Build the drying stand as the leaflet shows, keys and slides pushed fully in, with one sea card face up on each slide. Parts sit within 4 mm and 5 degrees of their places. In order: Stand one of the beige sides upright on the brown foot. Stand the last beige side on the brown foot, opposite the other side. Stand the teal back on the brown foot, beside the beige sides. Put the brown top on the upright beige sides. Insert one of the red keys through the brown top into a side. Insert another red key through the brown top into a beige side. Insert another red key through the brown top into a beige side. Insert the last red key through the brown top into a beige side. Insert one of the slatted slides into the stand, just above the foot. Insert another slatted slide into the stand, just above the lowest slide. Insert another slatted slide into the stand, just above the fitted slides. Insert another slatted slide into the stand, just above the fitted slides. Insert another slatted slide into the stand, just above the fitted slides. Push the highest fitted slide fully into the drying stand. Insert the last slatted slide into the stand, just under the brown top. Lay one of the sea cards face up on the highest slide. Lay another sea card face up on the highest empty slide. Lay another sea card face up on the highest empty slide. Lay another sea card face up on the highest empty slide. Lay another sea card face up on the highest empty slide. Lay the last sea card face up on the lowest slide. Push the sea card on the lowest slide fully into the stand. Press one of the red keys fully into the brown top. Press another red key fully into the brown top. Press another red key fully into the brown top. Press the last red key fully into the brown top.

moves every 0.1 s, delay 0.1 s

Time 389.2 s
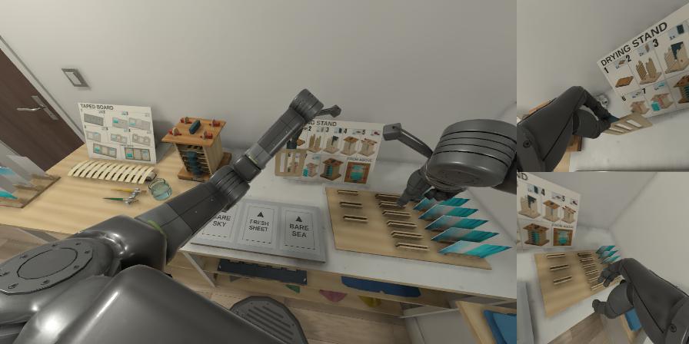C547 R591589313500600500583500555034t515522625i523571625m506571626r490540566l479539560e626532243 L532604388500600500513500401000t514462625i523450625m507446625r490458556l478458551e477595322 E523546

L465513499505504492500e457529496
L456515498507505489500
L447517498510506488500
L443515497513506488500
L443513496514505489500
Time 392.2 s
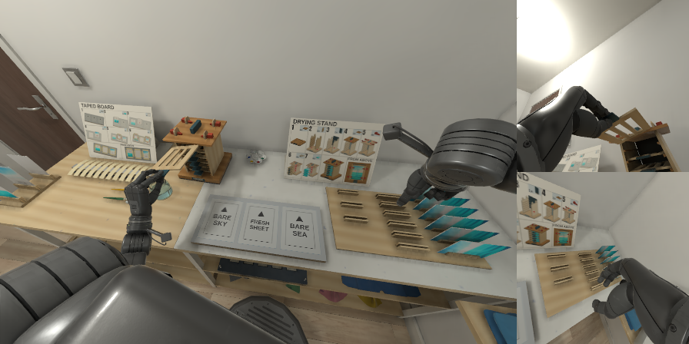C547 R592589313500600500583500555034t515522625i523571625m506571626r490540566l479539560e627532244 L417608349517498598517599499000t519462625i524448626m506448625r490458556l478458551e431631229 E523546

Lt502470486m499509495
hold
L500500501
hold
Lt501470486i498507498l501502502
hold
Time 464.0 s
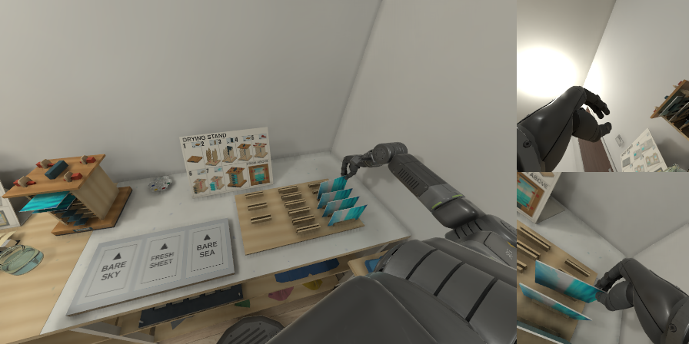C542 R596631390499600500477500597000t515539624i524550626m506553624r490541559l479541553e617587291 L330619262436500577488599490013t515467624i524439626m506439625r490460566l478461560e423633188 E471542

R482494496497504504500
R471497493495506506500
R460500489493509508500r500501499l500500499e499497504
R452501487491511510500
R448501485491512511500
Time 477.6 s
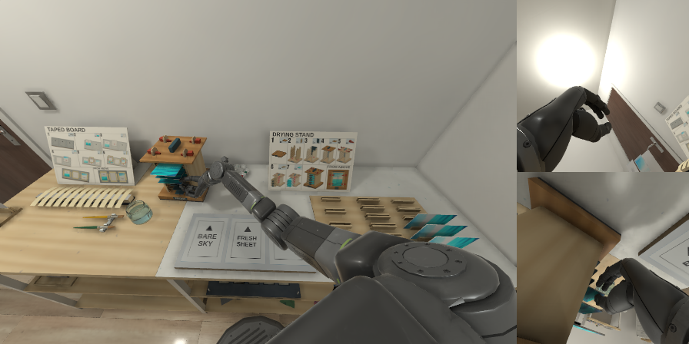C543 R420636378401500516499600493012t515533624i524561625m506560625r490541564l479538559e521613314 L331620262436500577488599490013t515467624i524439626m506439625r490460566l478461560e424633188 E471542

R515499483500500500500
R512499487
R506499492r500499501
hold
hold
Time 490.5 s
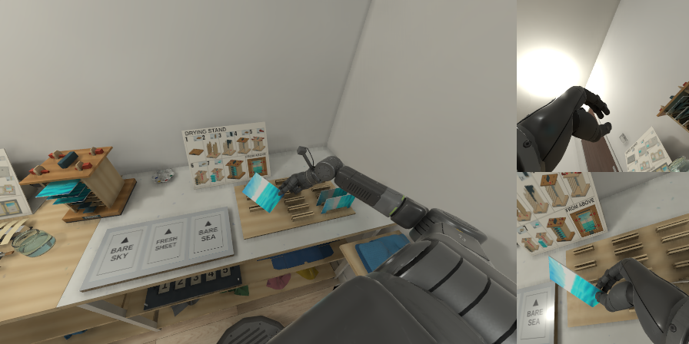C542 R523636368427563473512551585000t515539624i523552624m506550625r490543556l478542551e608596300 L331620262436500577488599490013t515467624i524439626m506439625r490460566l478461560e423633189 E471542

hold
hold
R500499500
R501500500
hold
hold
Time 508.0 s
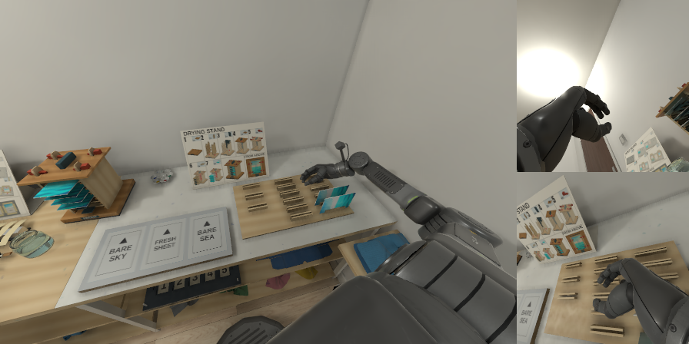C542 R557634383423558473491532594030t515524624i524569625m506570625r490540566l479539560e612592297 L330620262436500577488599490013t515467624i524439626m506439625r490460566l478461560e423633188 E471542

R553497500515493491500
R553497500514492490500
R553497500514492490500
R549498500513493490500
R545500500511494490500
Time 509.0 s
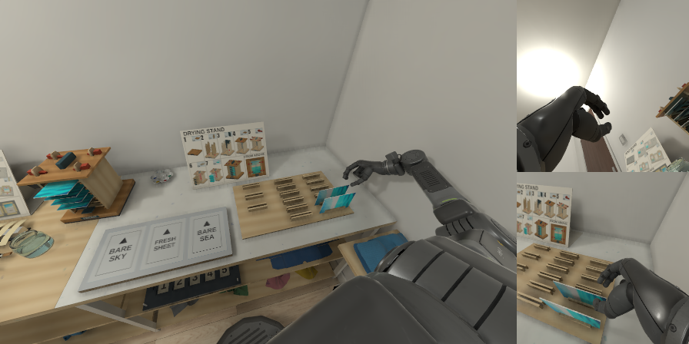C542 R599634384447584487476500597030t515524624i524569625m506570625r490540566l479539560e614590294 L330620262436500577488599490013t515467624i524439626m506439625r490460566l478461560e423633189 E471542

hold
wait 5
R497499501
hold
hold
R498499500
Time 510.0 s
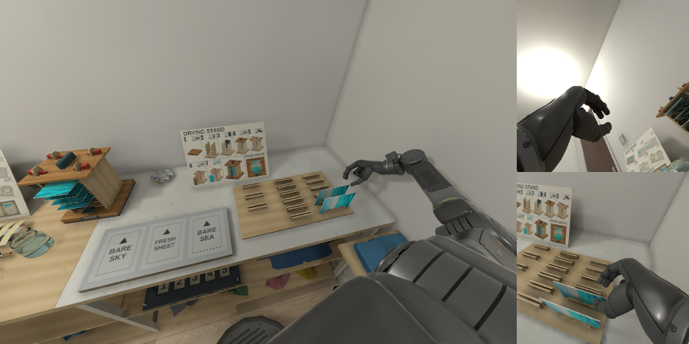C542 R599634385447584486475500597030t515524624i524569625m506570625r490540566l479539560e615590294 L330620262436500577488599490013t515467624i524439626m506439625r490460566l478461560e423633189 E471542

hold
Rt500502500i500499500m500498500
R499503500t500505500i500496500m500495500e501498500
R498509501501499499500m500495500
R498516501t500504500i500496500m500495500
R498520501t500503500i500496500m500495500
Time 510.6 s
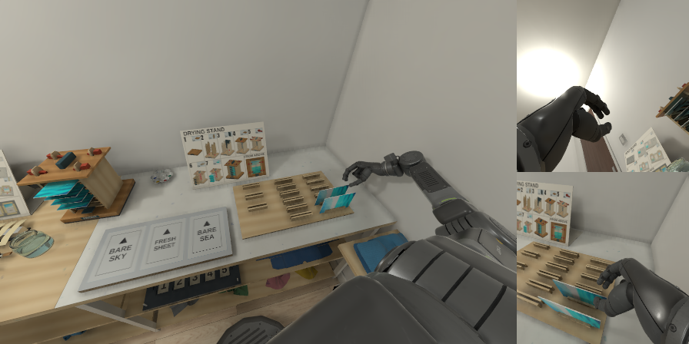C542 R599638385448584487474500597021t515529624i524565625m506564625r490540566l479539560e614590294 L330620262436500577488599490013t515467624i524439626m506439625r490460566l478461560e423633189 E471542

R499519500t500503500i500496500m500495500
R499513500t500503500i500496500m500495500
R499506500t500503500i500496500m500495500
Rt500504500i500496500m500495500
Rt500504500i500496500m500495500
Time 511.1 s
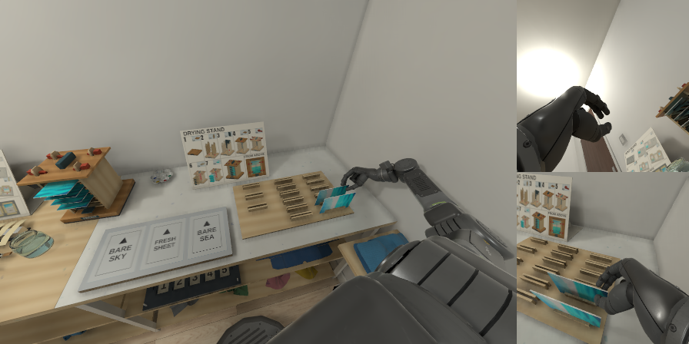C542 R599644385447584487475500597010t515533624i524559625m506557626r490540566l479539560e612593295 L330620262436500577488599490013t515467624i524439626m506439625r490460566l478461560e423633188 E471542

Rt500504500i500496500m500495500
Rt500504500i500496500m500495500
Rt500504500i500496500
Rt500504500i500495500m500499499
Rt500502500i500499500m500498499
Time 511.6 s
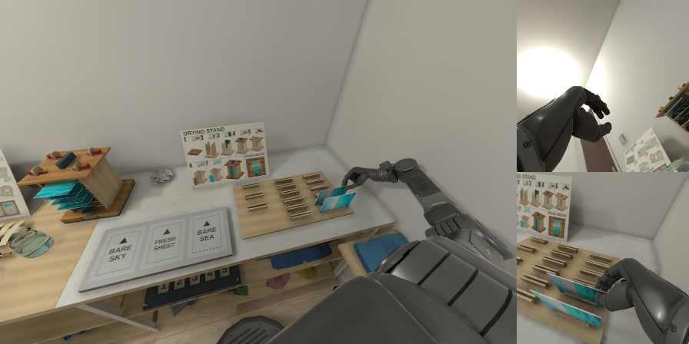C542 R599644385448584487475499597000t515538625i524553625m506552626r490540566l479539560e612593295 L330620262436500577488599490013t515467624i524439626m506439625r490460566l478461560e423633188 E471542

Rt501506498i499498499m500495498r500500499l500500499
Rt501512495i498497497m499492496r500500497l500500497
Rt501514495i498495498m499491496l501500497
Ri499495498m499491495r500500497
R498498501r500500497l501501498
R499491500l501500498
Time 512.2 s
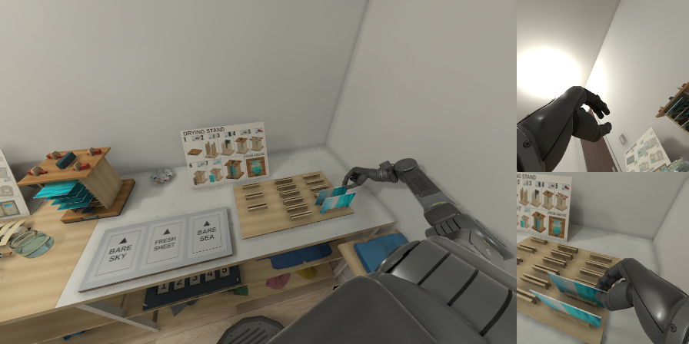C542 R599644385448584487475499597000t515539624i523552625m506552626r490540563l479539557e612593295 L330620262436500577488599490013t515467624i524439626m506439625r490460566l478461560e423633188 E471542

R499481500r500500497l500500498
R498471500r500501497l500500498
R496466500
R493471500502498499500r500501497l500501498
R488480500504496498500
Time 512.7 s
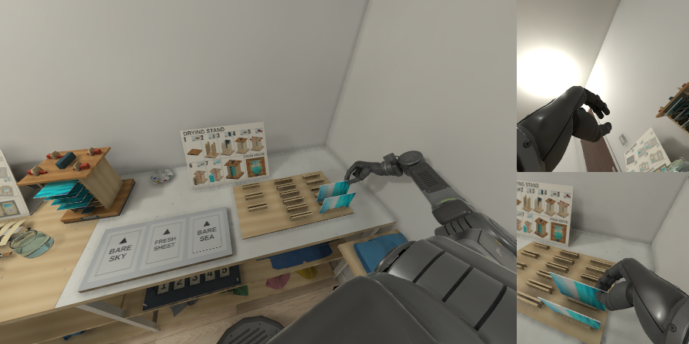C542 R598634385448584487475499597000t515539624i523552625m507551625r490541559l479540554e615589293 L330620262436500577488599490013t515467624i524439626m506439625r490460566l478461560e423633188 E471542

R481486499506493497500
R474488499509491496500m499492496r500501499l500501498e503500493
R468489497511489494500
R464488496513488493500
R463488495513487493500r499501499
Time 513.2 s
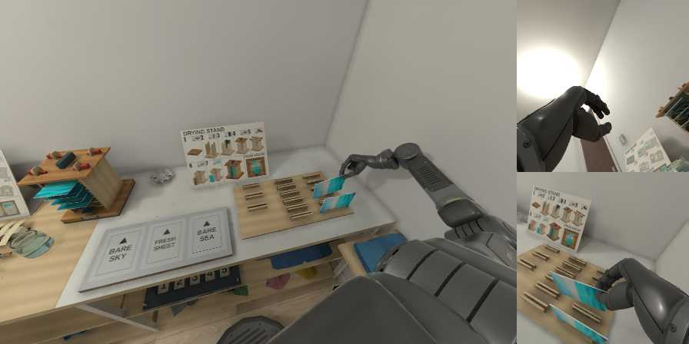C542 R587626384456590493460488591000t515539624i523552625m507551625r490542556l478542551e617589289 L330620262436500577488599490013t515467624i524439626m506439625r490460566l478461560e423633188 E471542

R464489494513487494500
R465489493513487494500
R465491492514488493500
R465492492514488493500
R465493491513487493500e500502497
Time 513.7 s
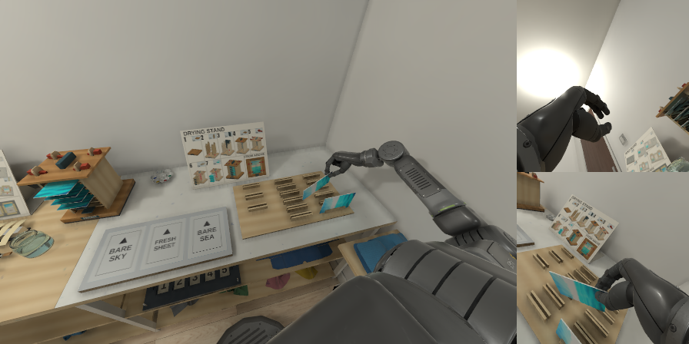C542 R571622381467594505441475576000t515539624i523552625m507551625r489543556l478542551e616592287 L330620262436500577488599490013t515467624i524439626m506439625r490460566l478461560e423633189 E471542

R466494491513487493500e501500498
R466495490513487493500
R466495490513488493500
R466495490514488492500
R466496490514488492500
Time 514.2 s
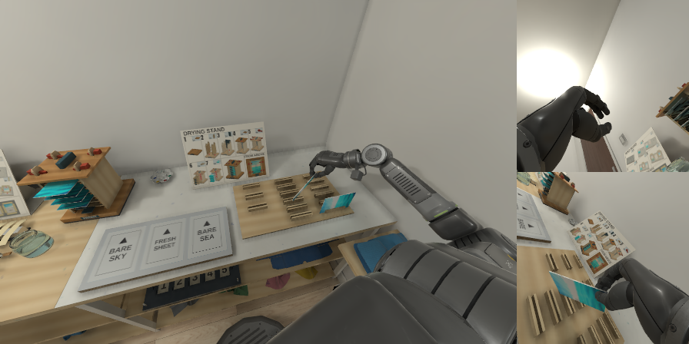C542 R554619377476595521422468554000t516539624i523552625m507551625r489543556l478542551e616593286 L330620262436500577488599490013t515467624i524439626m506439625r490460566l478461560e423633189 E471542

R466497489513487493500t500514495i499496499m498492496
R467498489513487493500
R468499489513488492500
R467500489513488492500e500492509
R467500489513488492500e500490512
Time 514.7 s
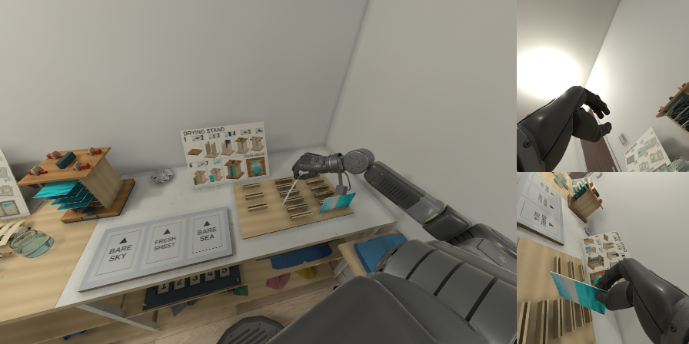C542 R536618371484589542407472525000t515540624i523553625m506551625r489543556l478542551e616591290 L330620262436500577488599490013t515467624i524439626m506439625r490460566l478461560e423633189 E471542

R467501489513487492500
R467502488513487492500
R467501489513488492500
R468502489513488492500
R468503489513488492500
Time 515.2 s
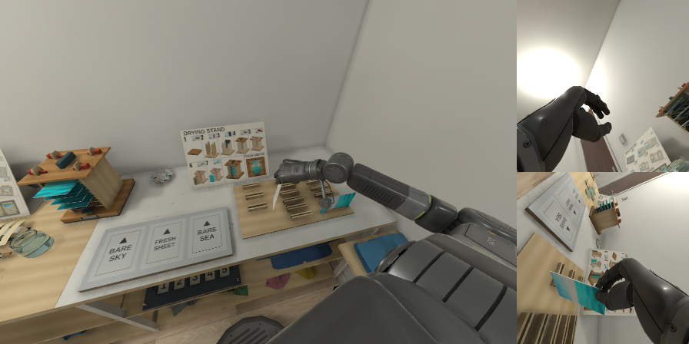C542 R520618366485580558401483498000t515540624i523553625m506551625r489543556l478542551e613589298 L330620262436500577488599490013t515467624i524439626m506439625r490460566l478461560e423633189 E471542

R467505489513487492500
R467505489513488492500
R467505489513488491500
R467506489513488491500
R468506490513488491500
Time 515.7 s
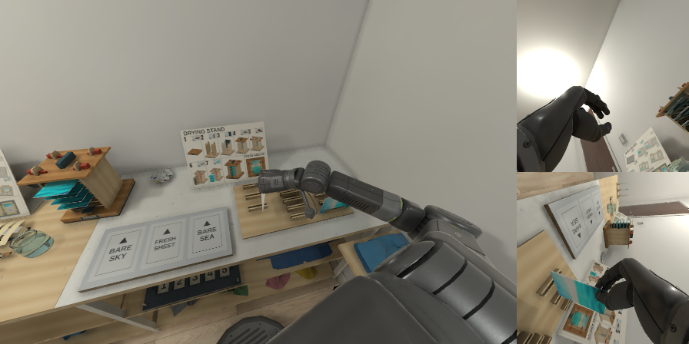C542 R505620361483568571403500477000t515540624i523553625m506551625r489543556l478542551e605597303 L331620262436500577488599490013t515467624i524439626m506439625r490460566l478461560e423633188 E471542

R468507490513488491500e473522509
R467507490513488491500e471521509
R467508490512488491500e471518510
R468509490512488491500e472515510
R468509491513488491500e472514509
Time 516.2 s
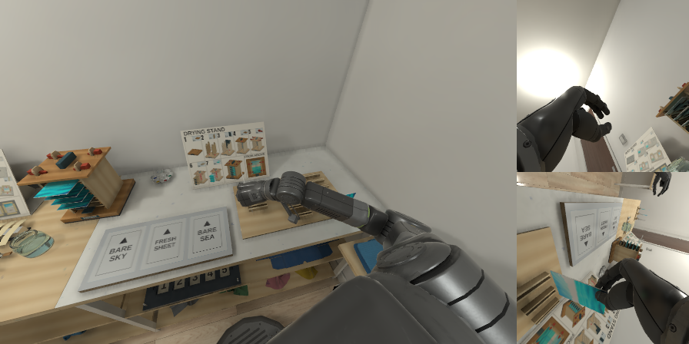C542 R486624356476552582413525458000t515540624i523553625m506551625r489543556l478542551e588609309 L331620262436500577488599490013t515467624i524439626m506439625r490460566l478461560e424633189 E471542

R468509491513488491500e472512508
R468510491513488491500t499513495e471511508
R468510490513488491500e471510507
R468511490513488490500
R468511491513488491500
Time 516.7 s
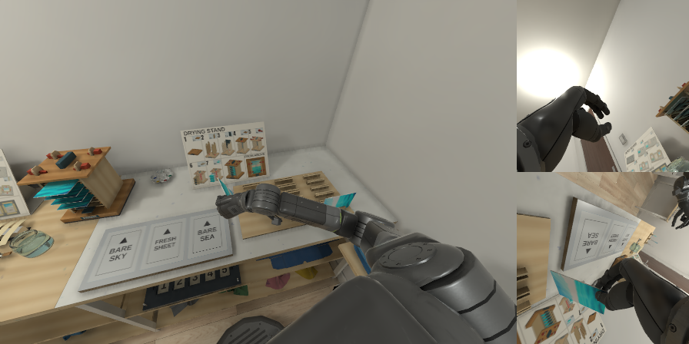C542 R469628351465537586429549450000t515540624i523553625m506551625r489543556l478542551e573615313 L331620262436500577488599490013t515467624i524439626m506439625r490460566l478461560e424633189 E471542

R468512491512488491500
R468512491512488491500
R468512491513488491500
R469513491513488491500
R469513490512488491500
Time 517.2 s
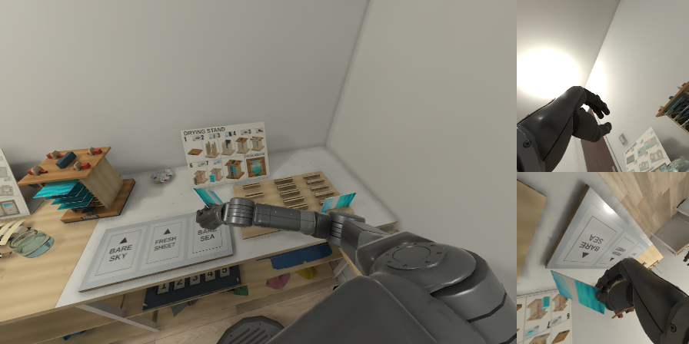C542 R453634346453525585447569451000t515540624i523553625m506551625r489543556l478542551e561616316 L331620262436500577488599490013t515467624i524439626m506439625r490460566l478461560e424633189 E471542

R469512491512488491500
R470512491512488492500
R473512491511489492500
R479510493509491494500
R485507495506494495500
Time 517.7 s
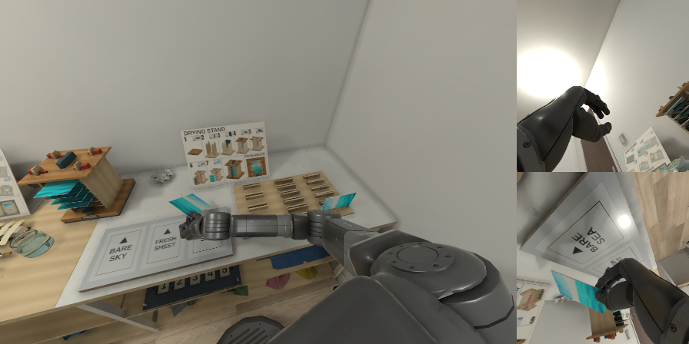C542 R437640341439515578469586459000t515540624i523553625m506551625r489543556l478542551e547616317 L331620262436500577488599490013t515467624i524439626m506439625r490460566l478461560e424633189 E471542

R493503497503496498500
hold
R501499500500500500500
hold
hold
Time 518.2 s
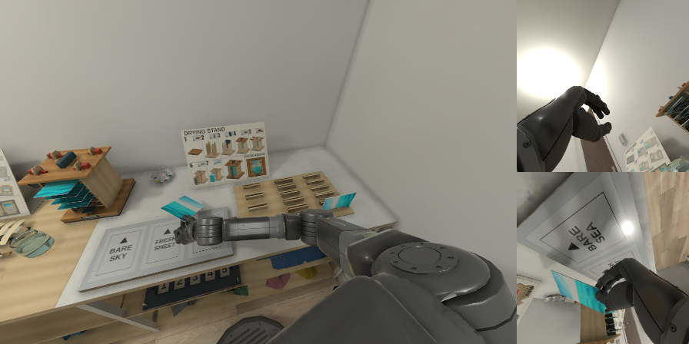C542 R433642339435513575475589463000t515540624i523553625m506551625r489543556l478542551e543616318 L331620262436500577488599490013t515467624i524439626m506439625r490460566l478461560e424633189 E471542

hold
hold
R502499501
R503499501
R503499500
hold
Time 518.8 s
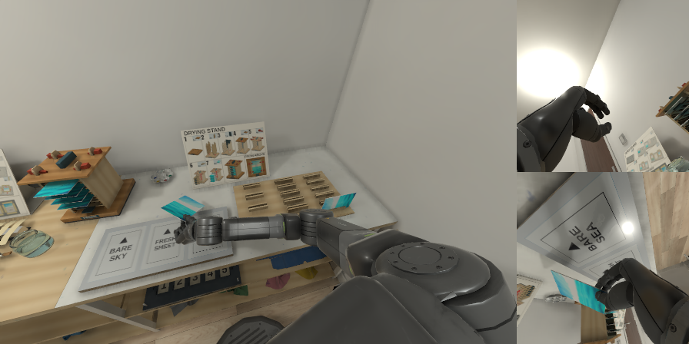C542 R433642340436514575475589463000t515540624i523553625m506551625r489543556l478542551e543616318 L331620262436500577488599490013t515467624i524439626m506439625r490460566l478461560e424633189 E471542

hold
hold
B501502502
B507508508
Rt498513495i499495498m499493497 B515519518
B524531529
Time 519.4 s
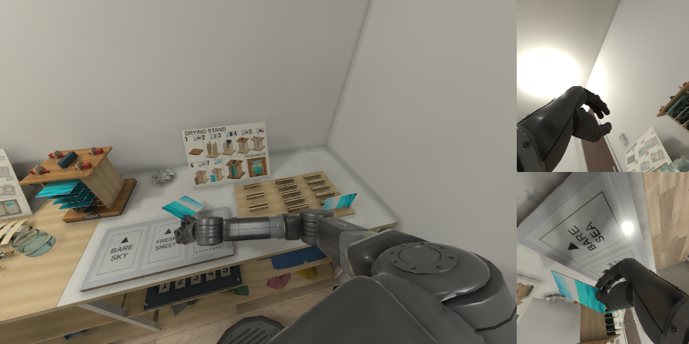C542 R432642340436513575475589463000t515540624i523553625m506551625r489543556l478542551e539616319 L330619262436499577488599490013t515467624i524439626m506439625r490460566l478461560e421633189 E471542

B532541537
R494501501 B537547543
B538549546
B538550547
B535546543
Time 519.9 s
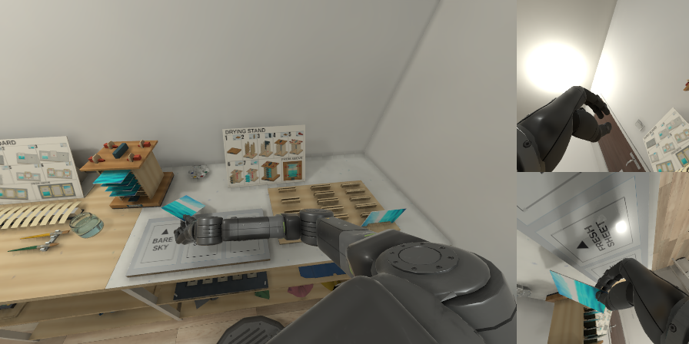C543 R433643339436514575475589463000t515540624i523553625m506551626r489543556l478542551e540616318 L331620262436500577488599490013t515467624i524439626m506439625r490460566l478461560e422633187 E471542

B531540537
B524531530
B516520519
B507509509
hold
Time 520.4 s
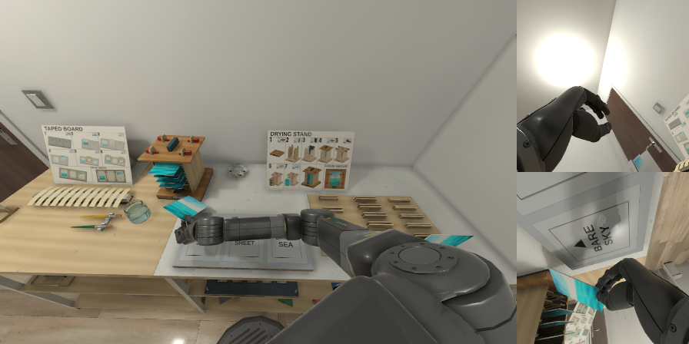C543 R434643339436514575475589463000t513540624i523553625m506551626r489543556l478542551e547616317 L332621262436500577489599490013t515467624i524439626m506439625r490460566l478461560e427633188 E471542

hold
hold
Rt501512496m499492496
hold
hold
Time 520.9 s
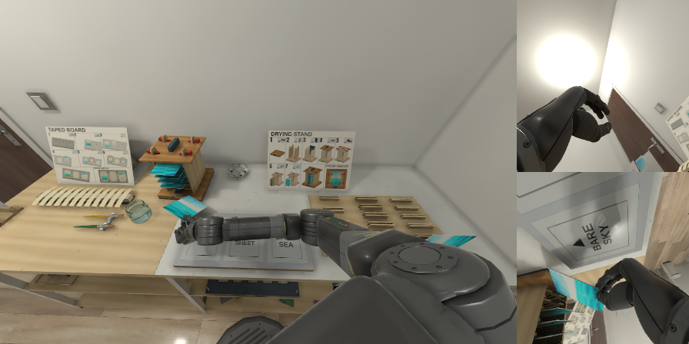C542 R433642340436513575475589463000t514540624i523553625m506551626r489543556l478542551e543616318 L331620262436500577488599490013t515467624i524439626m506439625r490460566l478461560e423633189 E471542

hold
hold
hold
hold
hold
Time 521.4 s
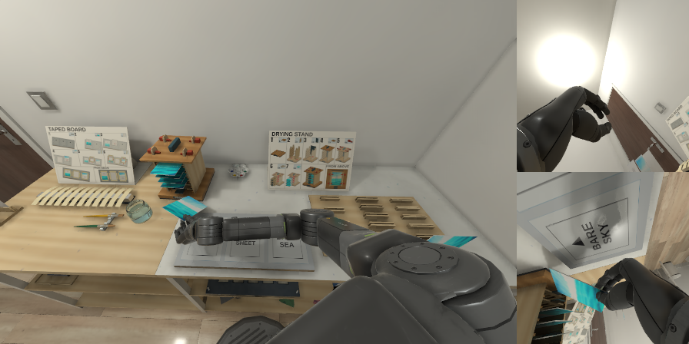C542 R433642340436513575475589463000t514540624i523553625m505551626r489543556l478542551e544616318 L331620262436500577488599490013t515467624i524439626m506439625r490460566l478461560e424633189 E471542

hold
hold
hold
R497499500502499498500
R492499499504497496500
R486499498506494493500
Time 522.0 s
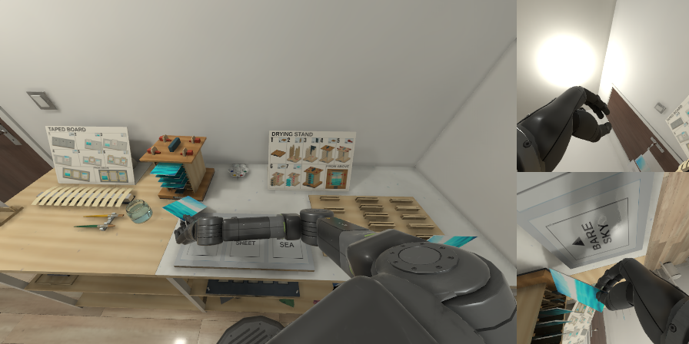C542 R432642339435513575477591464000t514540624i523553625m505551626r489543556l478542551e541615318 L331620262436500577488599490013t515467624i524439626m506439625r490460566l478461560e424633189 E471542

R482500497508493491500
R478499496510492489500
R476499496511491488500
R476499496510491488500
R478499497510491488500
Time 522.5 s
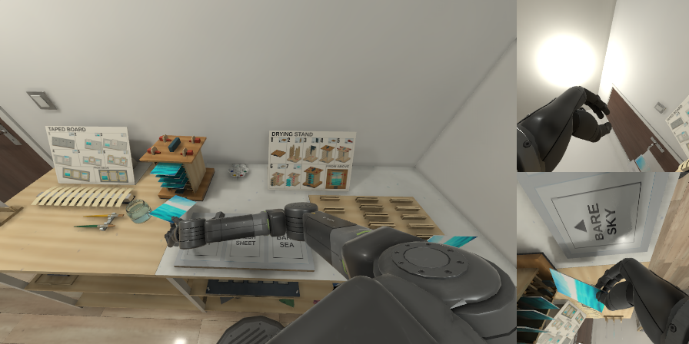C542 R421642337428514568498598478000t514540624i523553625m505551626r489543556l478542551e528610320 L331620262436500577488599490013t515467624i524439626m506439625r490460566l478461560e424633189 E471542

R482499497508493491500
R487499499506495493500
R493499504503497496500
R498498511501498498500
R502499517
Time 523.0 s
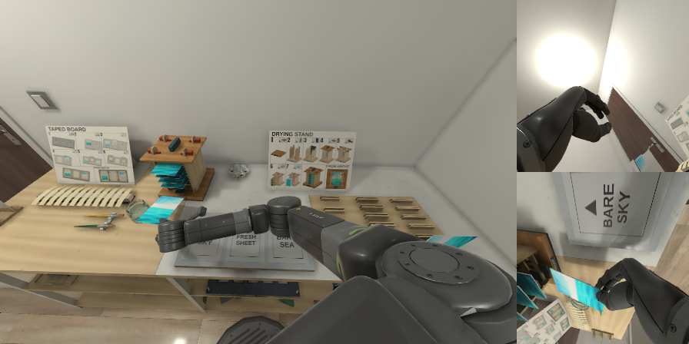C542 R413643337423516562512599489000t514540624i523553625m505551626r489543556l478542551e520606320 L331620262436500577488599490013t515467624i524439626m506439625r490460566l478461560e425633189 E471542

R503499520
R502499513
hold
hold
R501499499501500500500
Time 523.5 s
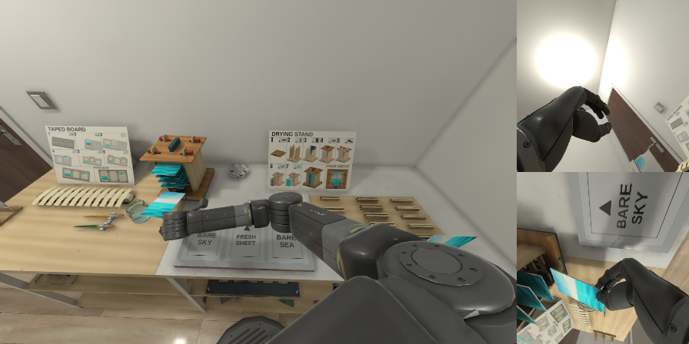C543 R413643343423517561513599489000t514540624i523553625m505551626r489543556l478542551e521604322 L331620262436500577488599490013t515467624i524439626m506439625r490460566l478461560e424633188 E471542

hold
hold
Rt502512495i499494497m500492495l501499502
hold
Rt502512496
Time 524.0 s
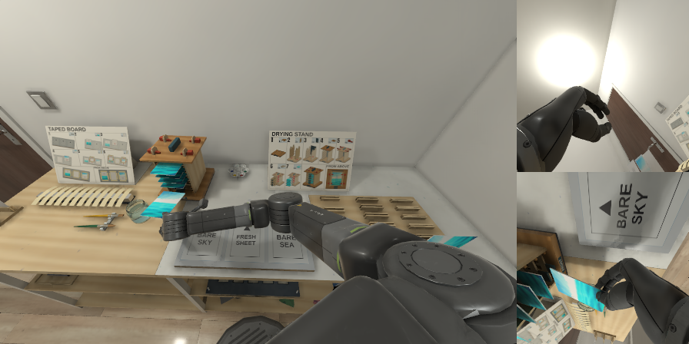C542 R413643343423516562513599490000t514540624i523553625m505551626r489543556l478541551e521604322 L331620262436500577488599490013t515467624i524439626m506439625r490460566l478461560e424633188 E471542

Rl501499501
Ri499495498
Rl501499501
hold
hold
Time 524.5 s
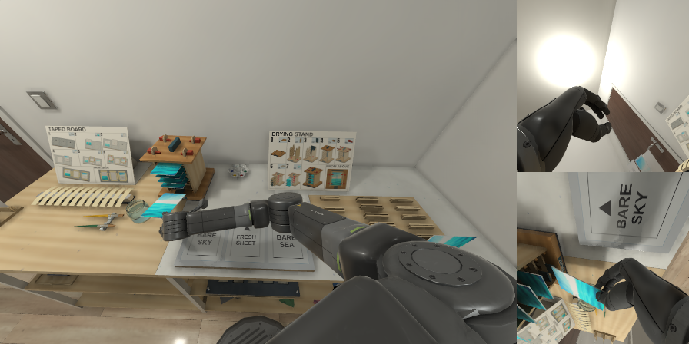C542 R413643343423516562513599490000t514539624i524553625m505550625r489543556l479540553e521604322 L331620262436500577488599490013t515467624i524439626m506439625r490460566l478461560e424633188 E471542

hold
R502499502501498503500
R503500504502496505500
R504501505502495506500
R504501506502495506500
R503501510503497504500
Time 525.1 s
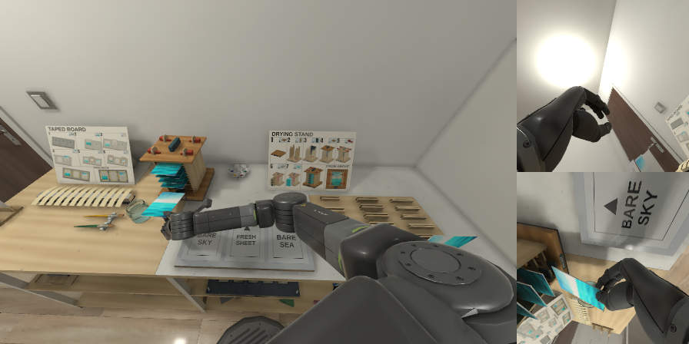C542 R414643345419510558507599493000t514539624i524553625m505550625r489543556l479540553e524605323 L331620262436500577488599490013t515467624i524439626m506439625r490460566l478461560e424633188 E471542

R503501514503498502500
R503502522503499501500
R504503528503500500500
R503504531503500500500
R503504532503500500500
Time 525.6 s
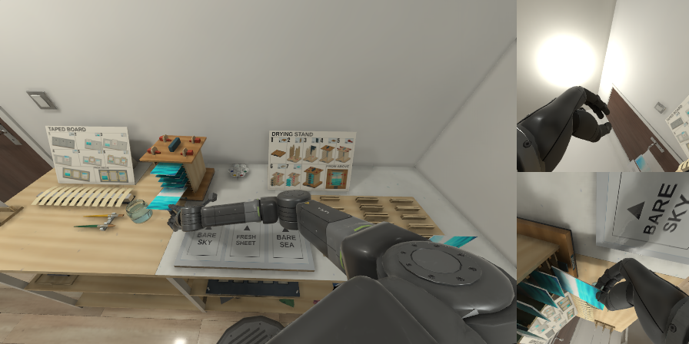C542 R415644355417505556505600498000t514539624i524553625m505550625r489543556l479540553e527604324 L331620262436500577488599490013t515467624i524439626m506439625r490460566l478461560e424633188 E471542

R504506535505500500500
R505507538506500500500
R505509540507500499500
R505510539507500499500
R504509532504500499500
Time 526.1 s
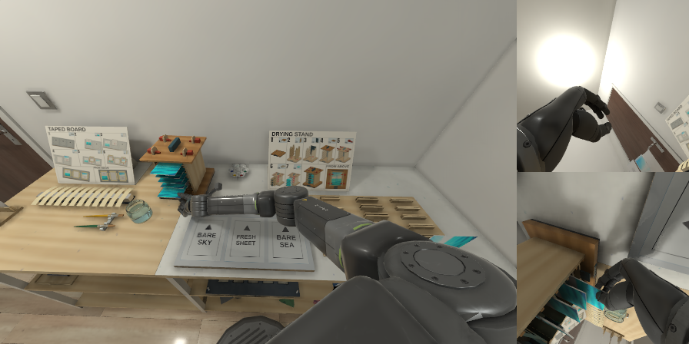C542 R416648374417500556505600508000t514539624i524553625m505550625r489543556l479540553e525601325 L331620262436500577488599490013t515467624i524439626m506439625r490460566l478461560e424633188 E471542

R503506523501500498500
R502502513
hold
hold
hold
hold
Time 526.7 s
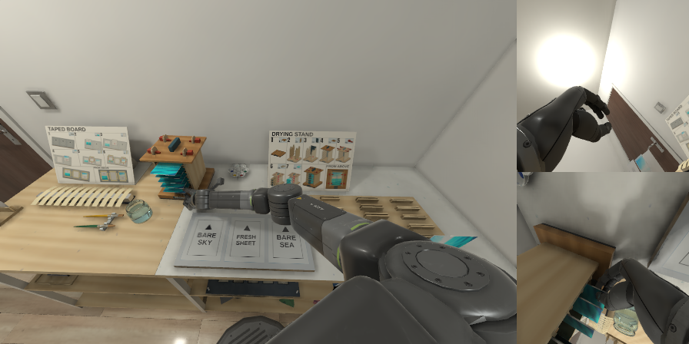C542 R417651382417500556507599510000t514539624i524553625m505550625r489543556l479540553e520599325 L331620262436500577488599490013t515467624i524439626m506439625r490460566l478461560e424633188 E471542

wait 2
R501500499t501506498i499497499m500496498l500499501
R501501499t500499500i500499500m500499500l500500501
Ri500501500m500501500l500501500
Rt500499500i500502500m500502500l500501500
Rt500499500i500503500m500503500
Rt500498500i500503500m500503500
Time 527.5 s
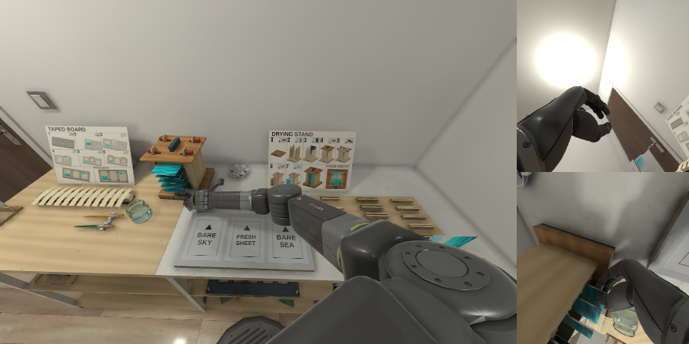C542 R417651382417500556507599510001t514537624i523554625m505552626r489543556l478540553e520599325 L331620262436500577488599490013t515467624i524439626m506439625r490460566l478461560e424633188 E471542

R501499500t500495500i500504500m500508500r500499504l501499502
Rt501495500i500504501m501507500l501498503
Rt501497500r501498507l502498503
Rt501500500i500502500m501502500l501499503
Rr500500504
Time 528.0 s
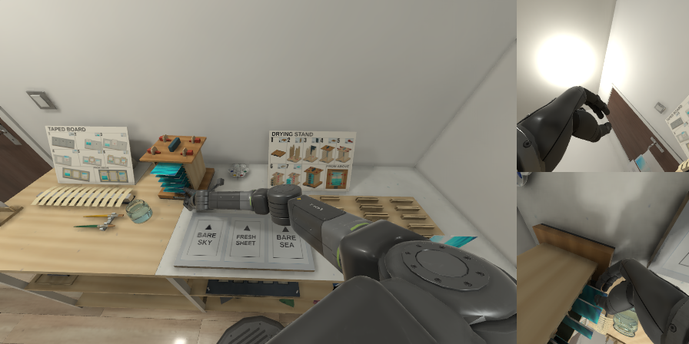C543 R417651382417500556507599510013t515532624i524560626m505560626r490541560l478538556e520599325 L331620262436500577488599490013t515467624i524439626m506439625r490460566l478461560e424633188 E471542

Rr500500502
Rr500500502l500501501 E492501
E468504
Rr500500502l500501501 E435508
Rl500500501 E405511
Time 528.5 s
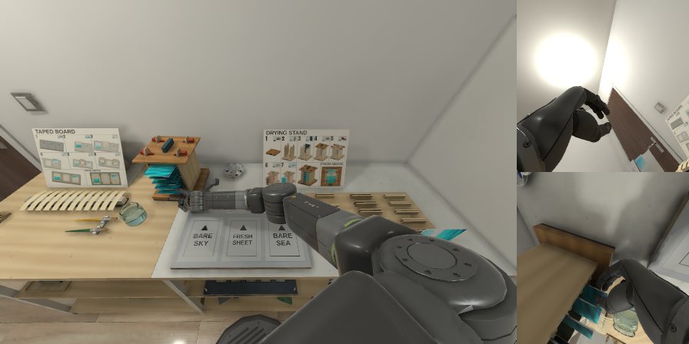C543 R401651373412500548506599511013t515533624i523560625m506561626r490541565l479539558e510599327 L328620245429500570489599489013t515467624i524439626m506439625r490460566l478461560e429633181 E466543

Rl500500501 E390513
E396512
E422509
hold
hold
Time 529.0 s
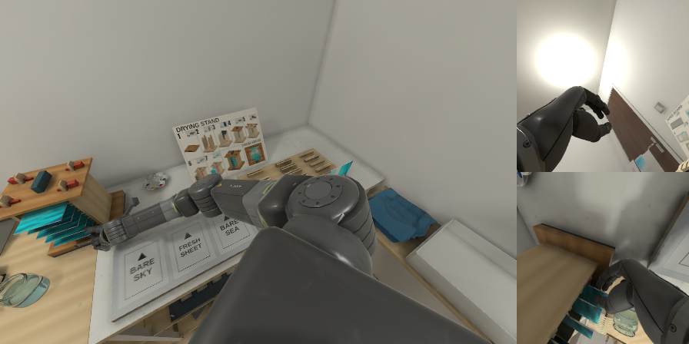C546 R348650315400500504501599513013t515533624i523560625m506561626r490541566l478539559e466598321 L339619167405500531495599485013t515467624i524439626m506439625r490460566l478461560e457632154 E439546

hold
hold
hold
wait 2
R509499496t500495500i500506501m500506500
R518499491500501500500t500492500i500509501m500509500
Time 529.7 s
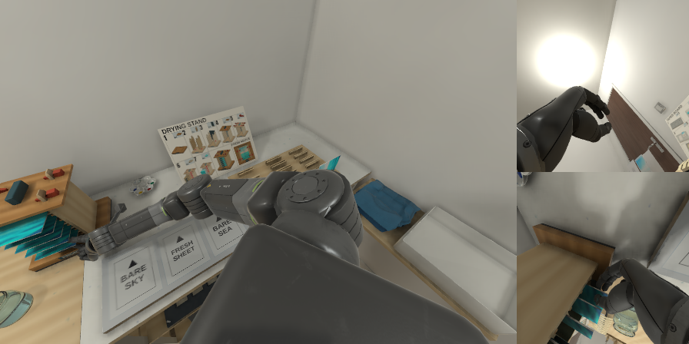C546 R345650308400500500500599513013t515533624i523560625m506561626r490541566l478539559e463598320 L342619161404500527496599485013t515467624i524439626m506439625r490460566l478461560e461631153 E437546

R528498491499502501500t500492500i500508500
R532496496497504503500
R530493509494506505500e531517517
R525490521492508507500
R525488530491511509500
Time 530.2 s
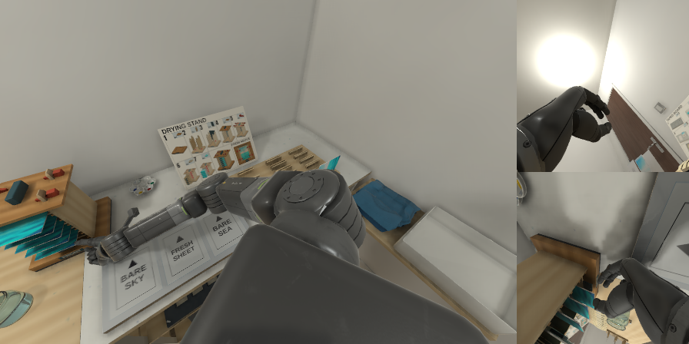C546 R357649306400498505498600508030t515525624i523569625m506569626r490541566l478539559e473604327 L342619161404500528496599485013t515467624i524439626m506439625r490460566l478461560e461631153 E437546

R527488533489512510500
R529487535488513510500
R530486535488513511500
R530486533489513511500
R530487532489513510500
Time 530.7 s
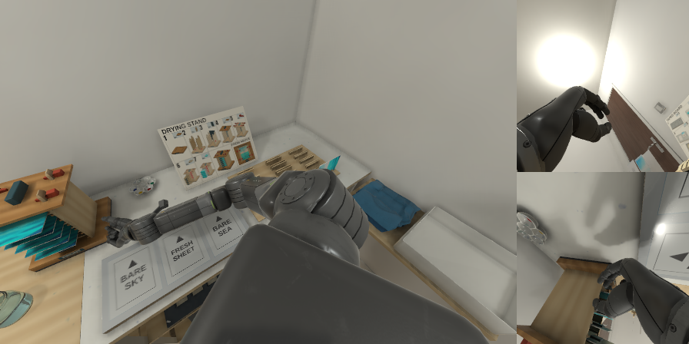C546 R372641326406484530480597490030t515524624i524569625m506569626r490541566l478539559e495612336 L342619160404500528496599485013t515467624i524439626m506439625r490460566l478461560e460631152 E437546

R530487532488513510500
R531487531488513510500
R531486531488514509500
R532486530488514509500
R532486529488514510500
